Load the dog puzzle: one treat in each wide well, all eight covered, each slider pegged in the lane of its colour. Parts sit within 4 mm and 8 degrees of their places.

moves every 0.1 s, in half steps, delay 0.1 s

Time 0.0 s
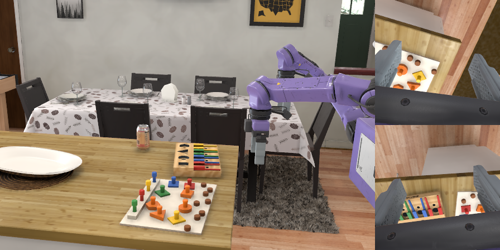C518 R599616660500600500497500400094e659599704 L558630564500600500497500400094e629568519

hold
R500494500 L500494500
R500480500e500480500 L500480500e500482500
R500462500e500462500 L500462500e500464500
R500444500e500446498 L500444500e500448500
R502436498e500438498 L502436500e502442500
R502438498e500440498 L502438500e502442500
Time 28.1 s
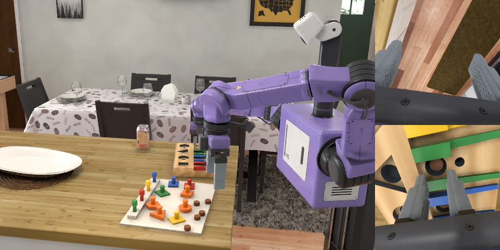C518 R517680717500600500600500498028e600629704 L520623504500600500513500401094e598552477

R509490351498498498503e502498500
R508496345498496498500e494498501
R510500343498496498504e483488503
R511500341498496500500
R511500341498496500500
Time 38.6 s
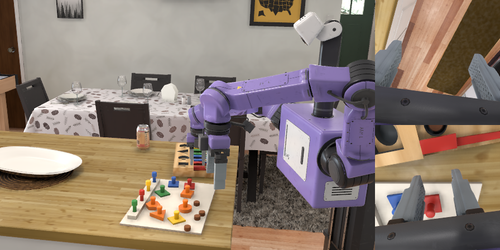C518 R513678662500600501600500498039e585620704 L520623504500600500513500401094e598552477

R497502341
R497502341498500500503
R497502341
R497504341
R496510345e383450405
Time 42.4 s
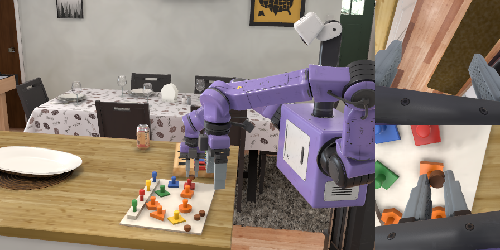C518 R506675633500600499600500499022e563605696 L520623504500600500513500401094e598552477

R476502652
R476504654
R476504654
R475508650
R476512640
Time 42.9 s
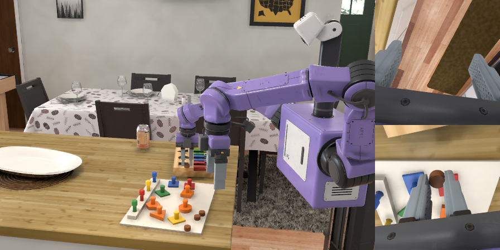C518 R502675659500600499600500499022e574612702 L520623504500600500513500401094e598552477

R481520612
R487524581
R493520548
hold
hold
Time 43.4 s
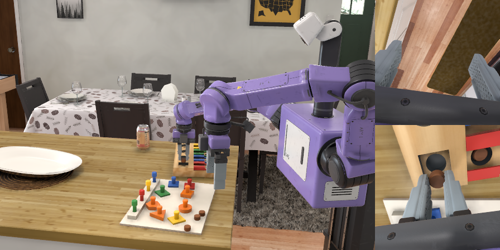C518 R498679680500600500600500499022e578615703 L520623504500600500513500401094e598552477

hold
hold
R500510502500500500507
R501520504
R501530504
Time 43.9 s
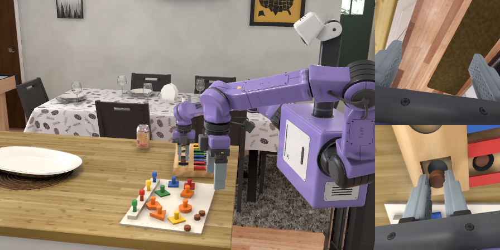C518 R498680681500600500600500499022e579616703 L520623503500600500513500401094e598552477

R502532502
R500524500
hold
hold
hold
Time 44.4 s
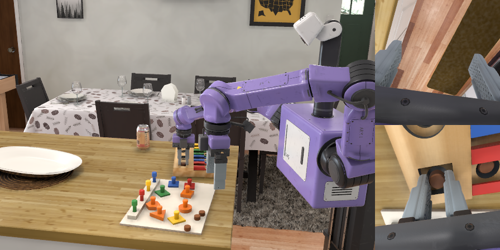C518 R498684681500600500600500499022e578616703 L520623504500600500513500401094e598552477

hold
R502500500500500500510
R502500500500500500507
hold
R500500500
hold
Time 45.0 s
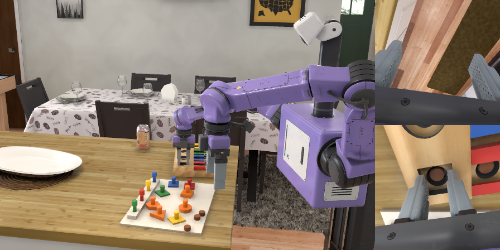C518 R498684681500600500600500499029e578616703 L520623503500600500513500401094e598552477

hold
R500484500
R500468498
R503454486
R506450469
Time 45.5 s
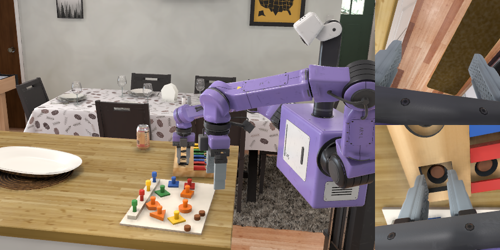C518 R498681681500600500600500499029e579616703 L520623504500600500513500401094e598552477

R512458433
R519468398
R524480370
R527490354500500500503
R528496349
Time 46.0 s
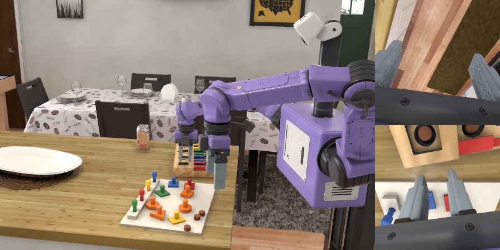C518 R501675665500600500600500499029e577614703 L520623504500600500513500401094e598552477

R530498347498500500503e438464474
R530500349
R530500347498500500503
R530500347
R530502347
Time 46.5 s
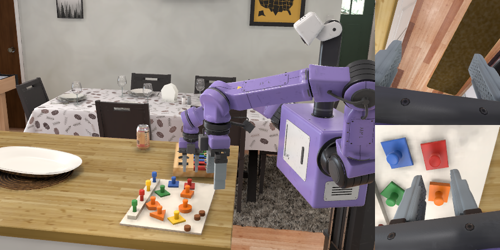C518 R506675636500600501600500498036e564606697 L520623504500600500513500401094e598552477

R528500347e407450420
R529500345498500500505e407456410
R529502345e409464400
R530508347
R529520353
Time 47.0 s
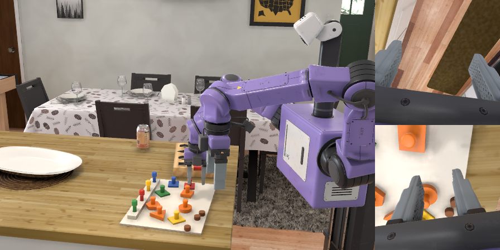C518 R511675607500600501600500498041e546597682 L520623503500600500513500401094e598552477

R525532364498500500505
R519542396
R513544431e463516438
R507534465
hold
